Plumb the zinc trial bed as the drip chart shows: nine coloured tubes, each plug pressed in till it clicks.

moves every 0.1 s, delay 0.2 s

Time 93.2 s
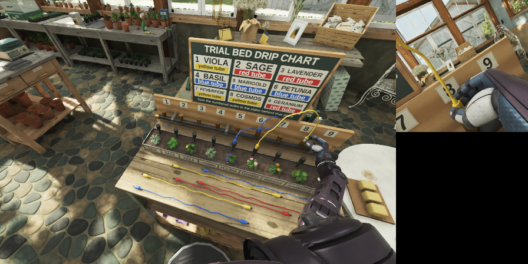C548 R626642362456523587587487548011t516531604i521554606m506555606r491536547l481535543e578614272 E483549

Rt500498500m500499500r500500501l500500501
R499498498t498494500i499501499m500500499r500499503l501498502
R502495491i499500499l501498505
R504492482499499500500t498495500r500499505l500499503
R504489472499498499500t499497501l500500502
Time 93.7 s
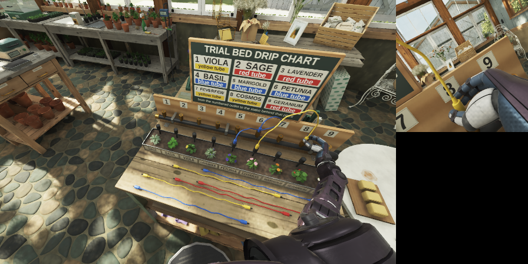C548 R626642361456524587587487548018t515527604i521558606m506557606r491535548l482535544e578614271 E483549

R502487463499497498500r500500503l500500501e508505458
R497487456498495497500l500500501
R492489451497493496500t499500500r500500502l500500501
R488492448495490494500l501500501
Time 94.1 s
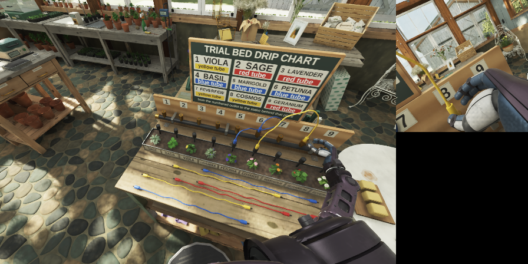C548 R628638351455526585586487550023t513522605i520558605m506558605r491534553l482533547e579616259 E483549

R486495447494487492500l501500501
R486497449493486490500
R487500454493485489500r500499501l500500501
R488502459493485488500
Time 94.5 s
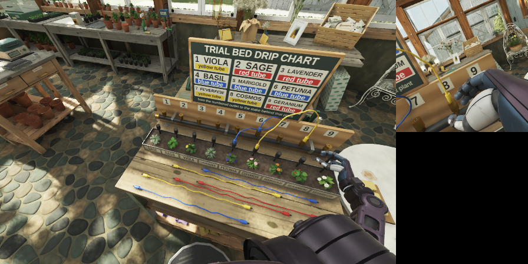C548 R624635331447535577578484561023t512522605i520558605m506558605r491534555l482533549e581616238 E483549

R489503464493485488500
R491504468492486487500
R492504471492487487500
R493505474493488486500e507486483
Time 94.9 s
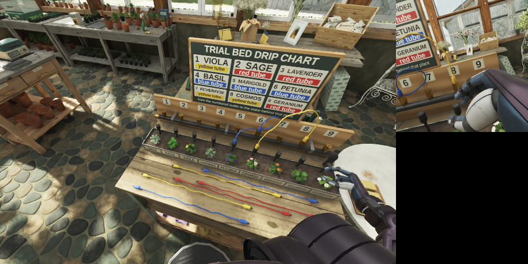C548 R619636314440551562562480576023t512522605i520558605m506558605r491534556l482533550e582611225 E483549

R494506476493488485500
R495506479492489484500
R496506482492490484500
R496506484492492484500
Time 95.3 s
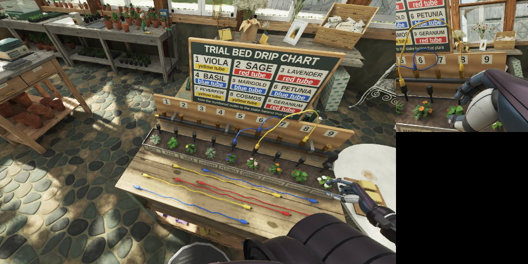C548 R617639302443568546544478587023t512522605i520558605m506558605r491534556l482533550e584606218 E483549

R497506487492493483500
R499506490492494483500
R500507492492496483500
R501509494492498482500
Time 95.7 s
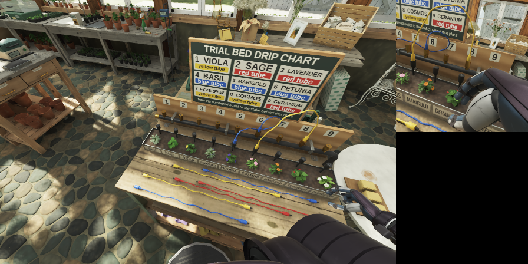C548 R617642295456584531528480594023t512522605i520558605m506558605r491534556l482533550e585602212 E483549

R500510496491499482500e497497494
R501512498490500482500e495503498
R501514499490502483500e495505499
R501519500490504484500e496506501
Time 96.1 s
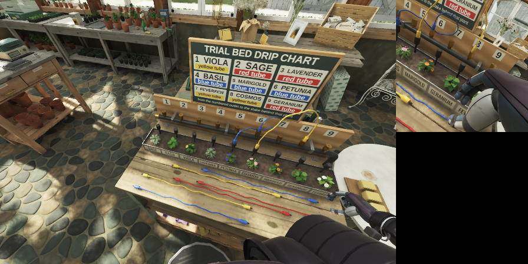C548 R618646291476595520520485597023t512522605i520558605m506558605r491534556l482533550e585599209 E483549

R501523500490506485500
R501528501490506486500
R500531501491506489500
R499528502494504493500
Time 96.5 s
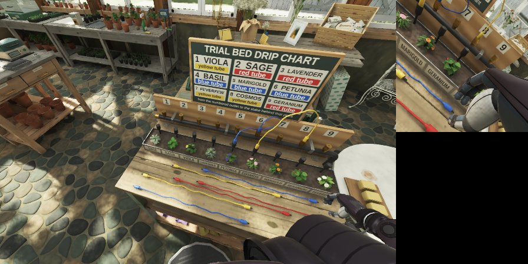C548 R620653291498600506523494597023t512522605i520558605m506558605r491534556l482533550e583601209 E483549

R498522501497502496500
R498512500
hold
hold
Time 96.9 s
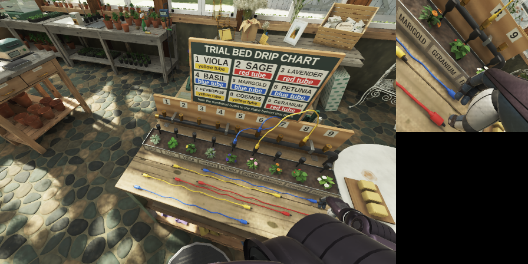C548 R620664290509600497528500596023t512522605i520558605m506558605r491534556l482533550e579607212 E483549

R499499501
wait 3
R499499502
hold
hold
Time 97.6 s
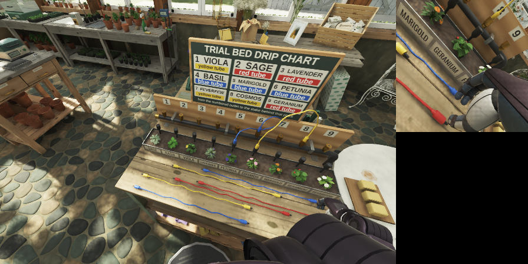C548 R620666290510599497528500596023t512522605i520558605m506558605r491534556l482533550e578608213 E483549

R499500501
hold
hold
R497509500500501499500t500503500i499498500m500499500
R495519500499502499500t501508498i499496499m500496499r500500498l501500499
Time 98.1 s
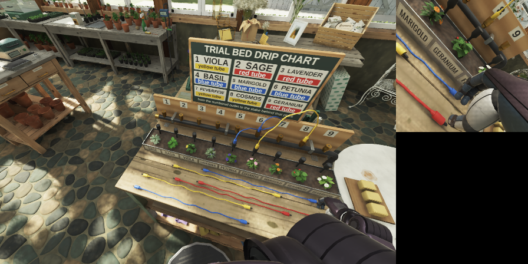C548 R620666291510599497528500596023t512522605i520558605m506558605r491534556l482533550e579608213 E483549

R495526500t500503500i500498500m500498500r500500499l501500500
R498526500500501499500t501507498i500496499m500496499r500500499l500500499
R499523499t500501500i500499500m500499500r500500501l500500501
R500517499t500497501i500500501
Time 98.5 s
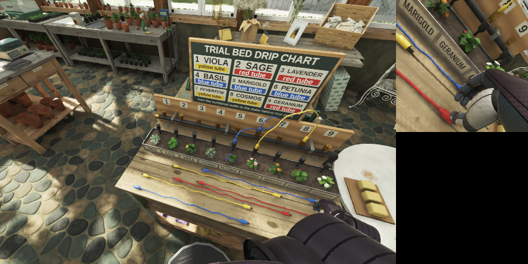C548 R620673291511599496529500596016t513527604i520555605m506555605r491534555l482533549e577611215 E483549

R500512500i500501501m500501501
R500509500
hold
R499502501
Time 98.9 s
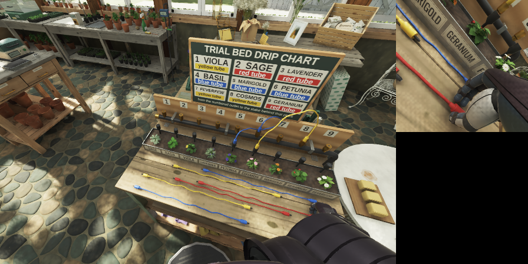C548 R620680290511599497530500595016t513525605i520554606m506554605r491533556l482533550e576612217 E483549

Ri500501500
Rt500506500i500495500m500494500
hold
Rt500506500i500495500m500494500
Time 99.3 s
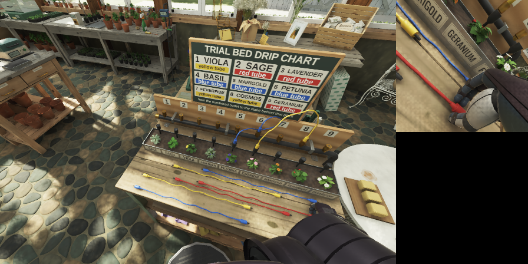C548 R620680291511599497530499595017t513525605i519553605m506554606r491533556l482533550e576613218 E483549

Rt500501499i500493499m500499499
Ri500493499
Rt500508498i500497499m499495498
Rt501515496i499496498m499492498r500500498l500500498
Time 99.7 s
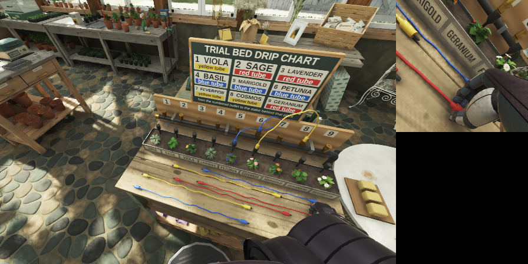C548 R620680291511599497530499595011t513527605i520549606m506551606r491533556l482533550e576613218 E483549

Rt502520493i498493497m499490496
Rt502519493i498492497r500500497l501500498
Rl501500498
Rr500500498
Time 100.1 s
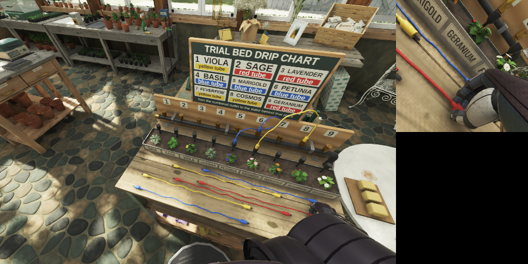C548 R620680291511599497530499595008t513529605i520549606m505550606r491533554l482533548e576613218 E483549

Rr500500498l500500498
hold
R499500499r500500498l500500498
R499493499
R499484499501501502500r500501498l500501498
R499474500503502504500
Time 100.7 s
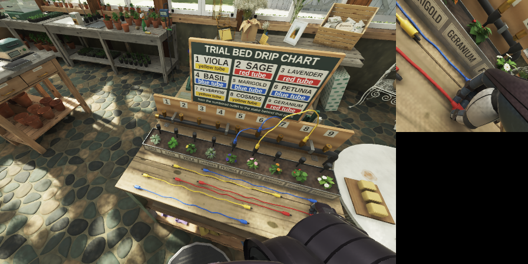C548 R620680290511599497530500595007t513529605i520549606m505550606r492533550l482533545e576613218 E483549

R499467500506503506500
R499463502509504509500r500501499l500501499e505488488
R500462503512505512500e505489489
R500466504513505514500
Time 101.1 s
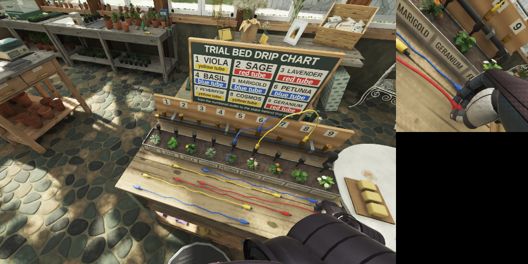C548 R620669290505600502533496594007t513529605i520549606m505550606r492534549l482534544e577610214 E483549

R500470505513506514500
R500474506513506514500r500501499
R500478506513506513500
R500481506513506514500
